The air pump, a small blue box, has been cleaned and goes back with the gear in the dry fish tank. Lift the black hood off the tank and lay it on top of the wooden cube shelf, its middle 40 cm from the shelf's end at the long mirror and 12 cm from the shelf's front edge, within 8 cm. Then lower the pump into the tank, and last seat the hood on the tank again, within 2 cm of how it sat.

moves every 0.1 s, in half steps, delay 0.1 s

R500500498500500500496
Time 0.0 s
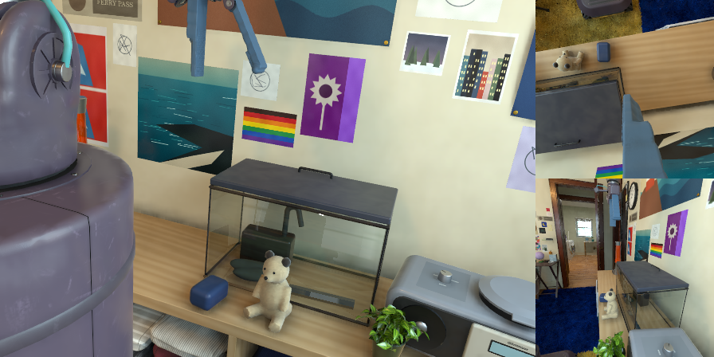C518 R468522471500600500406500534116e460419419

R509506503502500500500
R522518511506500499487
R542530520510498496500
R559540529513498496488
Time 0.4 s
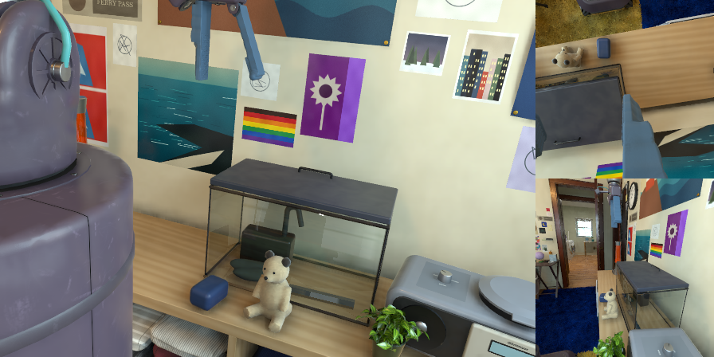C518 R473525474501600504406500534103e463421420

R575552538517498493500
R588562544521498493487
R595566549525498492500
R597568551525498492487
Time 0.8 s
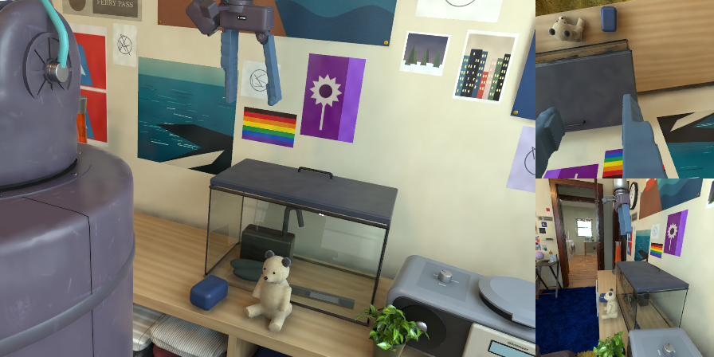C518 R491538485504599516405499532080e475430424

R595568547525498490500
R597568549527498490486
R595562549527498490500
R595566549527500490490
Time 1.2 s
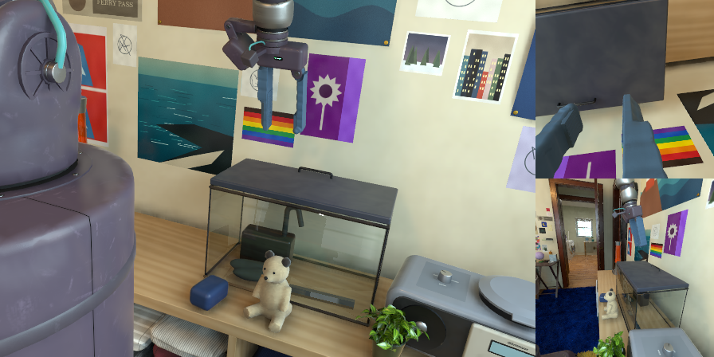C518 R512552496508595531405499530056e488444427

R583558547525500490500
R569546539521500491497
R555538528517500491500
R540526520513500492500
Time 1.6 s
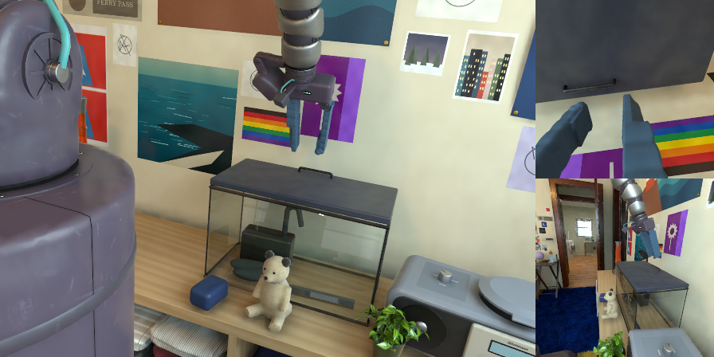C518 R527563505512589543404499529045e497458428

R522516511
hold
R500500500504500497500
hold
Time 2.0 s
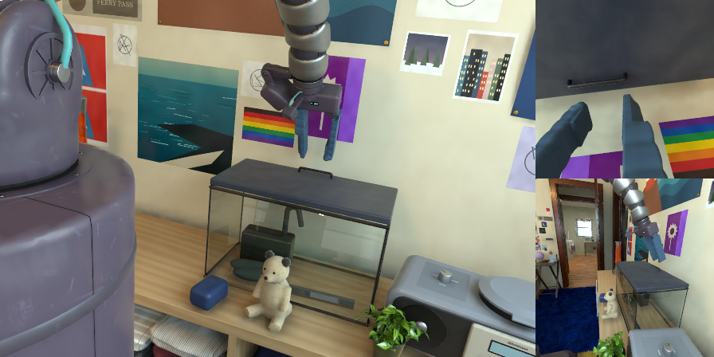C518 R530565506514588546404500529045e498461428

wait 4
R498500498
hold
hold
R500504500
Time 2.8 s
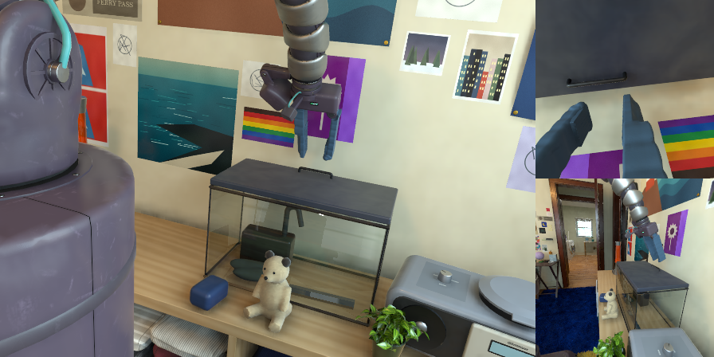C518 R530565506514587546404500529045e498461428

R505514507
R512526514
R513534516
R507540507
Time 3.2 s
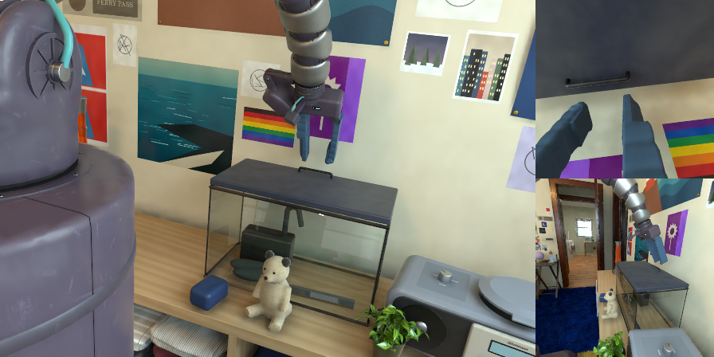C518 R533569509513588546404500529045e498467431

R501530494
R493514483
R490504473
R489502467
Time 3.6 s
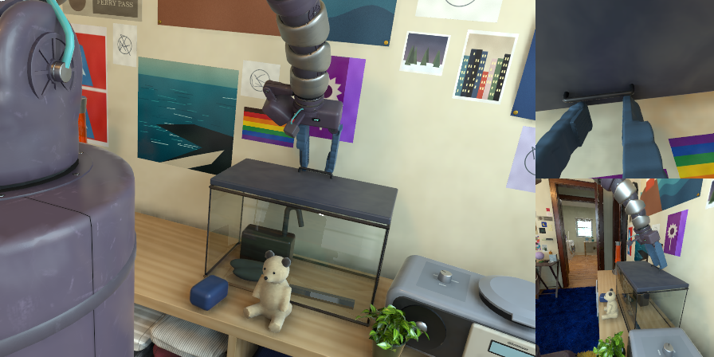C518 R532573507515587547404500529045e499468430

R486504462
R485504460
R483502460
R488502465
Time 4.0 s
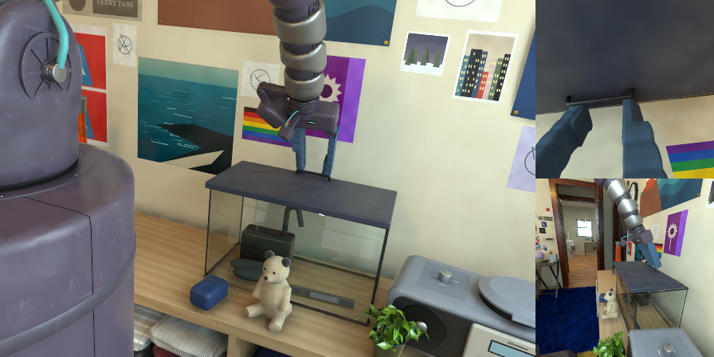C518 R529573499515587547404501529045e501463425

R492504477
hold
hold
hold
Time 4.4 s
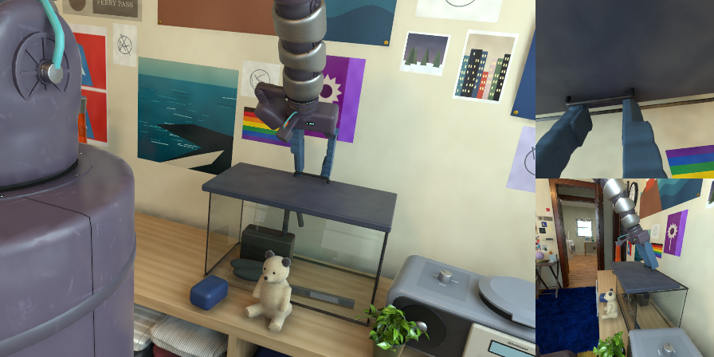C518 R529573496514587547404500529045e502462423

R498484500
R496466499498500500500
R490458485491498495500
R479462469482496491500
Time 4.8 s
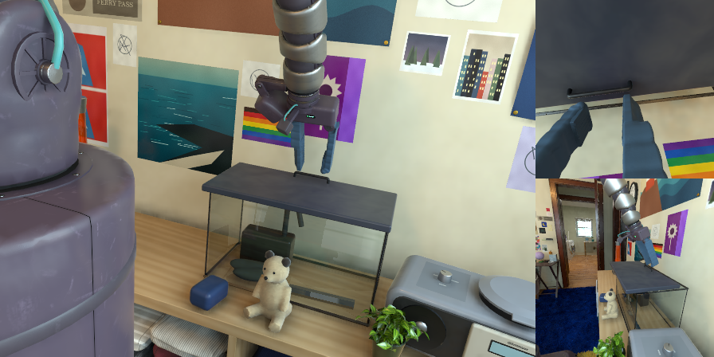C518 R528568495515588544404502529045e500457423

R471480444473496482500
R470498426466496475500e413460528
R466506418462496468500e394478531
R460508415463496461500e368492534
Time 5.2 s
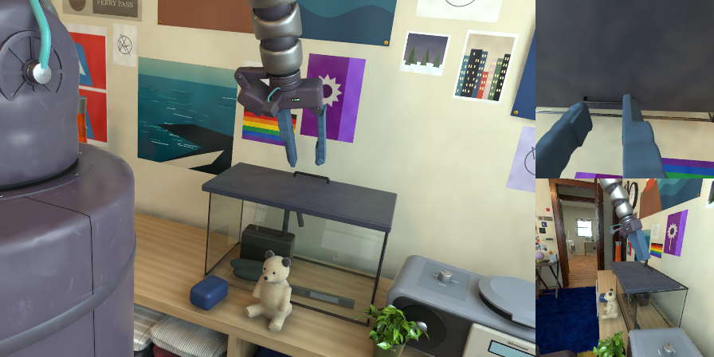C518 R521566481530592526406525523045e481449428

R458508418465498457500e354508534
R460504415468498453500e338528528
R464496415471498448500e328546516
R463500407474498441500
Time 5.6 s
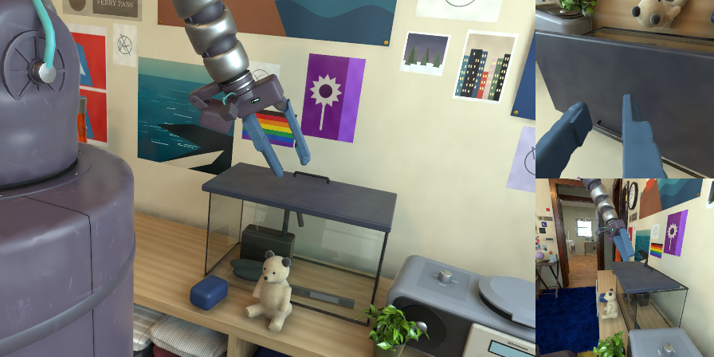C518 R514566462560579508420559512045e446455432

R456512406481494434500
R460524413485490435500
R473532431491486443500e372644470
R480542451495484454500e425628486
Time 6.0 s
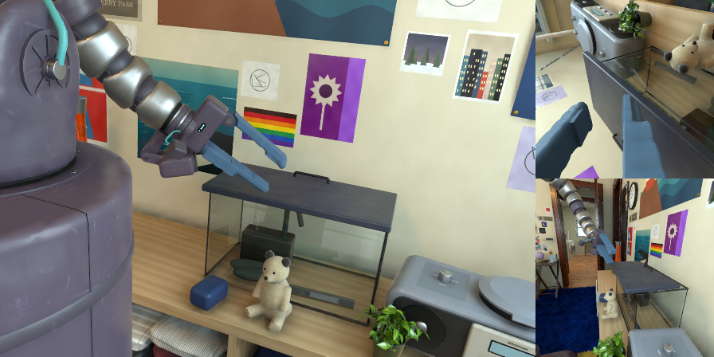C518 R506570445588546509454589501045e408486424

R490544465497482458500
R499540482500482462500
R503540495501482467500e509602494
R503540508503482471500e528592510
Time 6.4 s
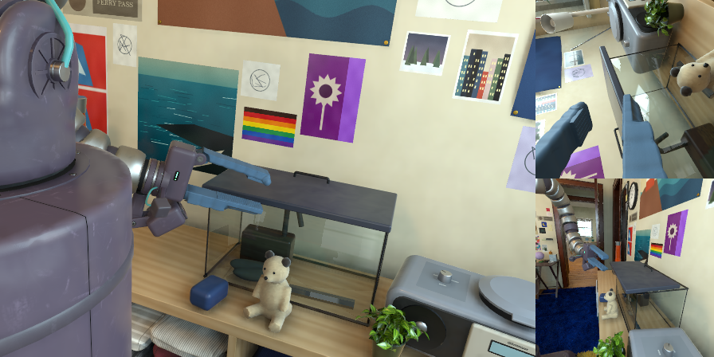C518 R506578441596518522482598497045e403514420

R504534512506482473500e538586512
R504526512507482479500e536570508
R501520508506486485500e525550504
R501512504503492491500
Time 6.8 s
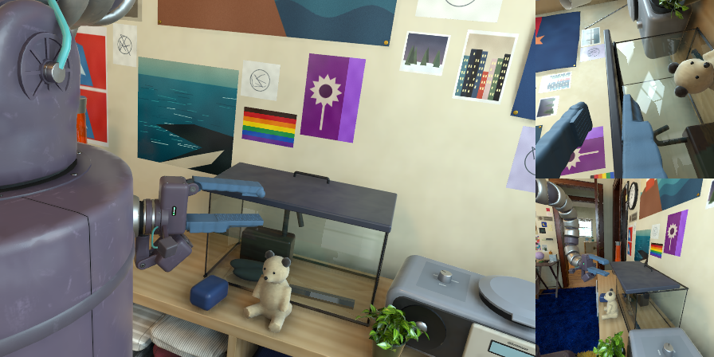C518 R506583444595501532499600500045e411530423

hold
hold
hold
hold
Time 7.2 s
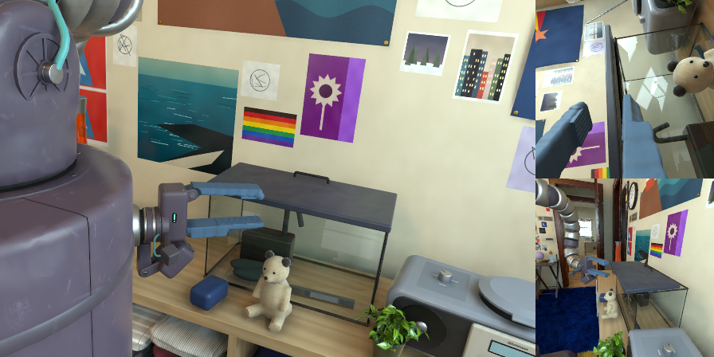C518 R506584444594500534500600500045e412532423

hold
R502502498
R504502497
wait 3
R517500503
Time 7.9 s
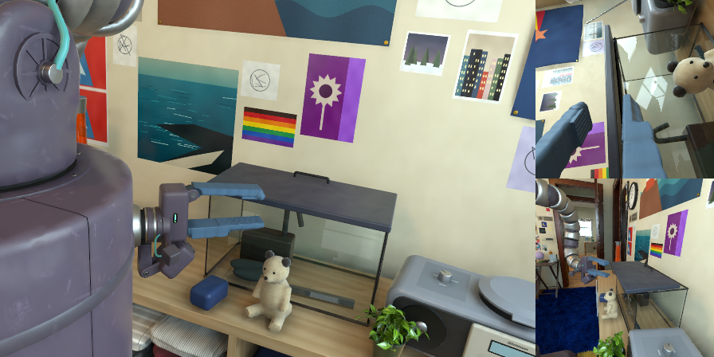C518 R506584444594500534500600500045e412532423

R536500510
R554498518500498502500
R562496522500498502494
R558492521500498500500
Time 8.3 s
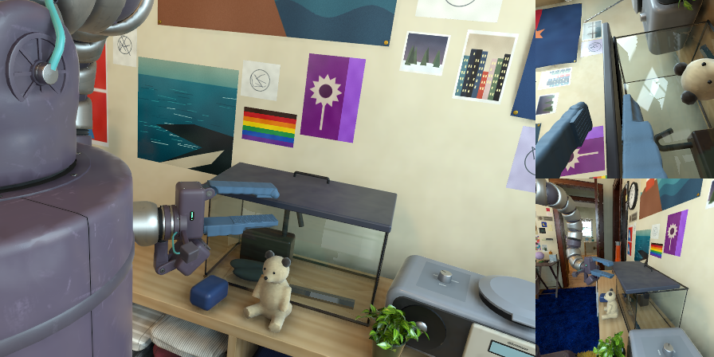C518 R518583449594500534500600500042e423530427

R547492517500498500483
R530490511
R517490507
R507492503
